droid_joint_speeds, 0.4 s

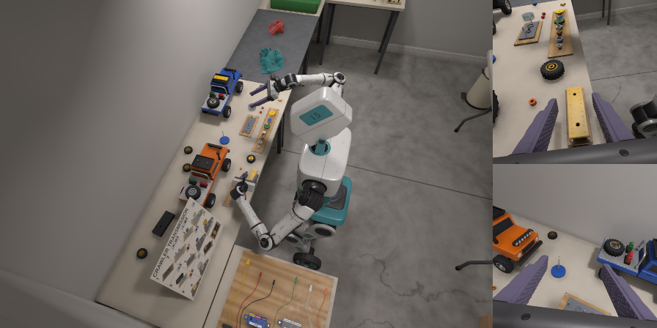R joints 96 89 -74 125 -99 53 24, 518 -325 1123, 81 26 -53, 31 -95 0, 90. L joints 32 36 -43 101 -90 64 -55, 428 11 839, -1 -82 -57, -100 1 0, 58. Torso joints 334. Base. Camera 45 903 2441, 23 -50 -84, -95 -32 -7

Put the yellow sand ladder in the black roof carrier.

[0.00, 0.00, 0.00, 0.00, 0.00, 0.00, 0.00, 0.30, -0.02, -0.04, -0.03, -0.05, -0.03, -0.04, -0.04, 0.54, 0.000, 0.000, 0.000, 0.000]
